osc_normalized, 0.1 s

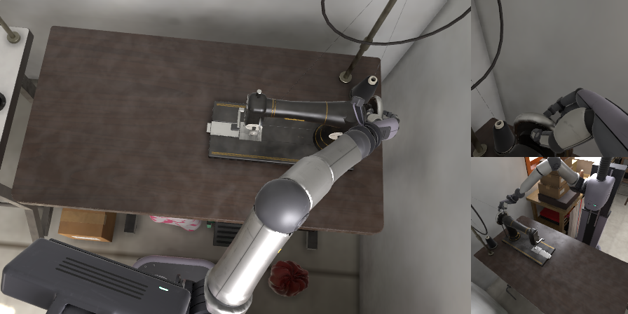R 561 -522 259, 72 -1 -70, 0 -100 1, 12, tips 14 21 104, 14 56 105, 5 36 57, -9 34 51. Camera 109 -154 1239, 30 -2 -96, 8 -100 5

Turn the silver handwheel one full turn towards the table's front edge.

[-0.050, -0.005, -0.030, -0.010, -0.089, -0.002, 1.00, 0.000, 0.000, 0.000, 0.000, 0.000, 0.000, 0.000, 0.000, -0.010, 0.000, 0.001, -0.008]
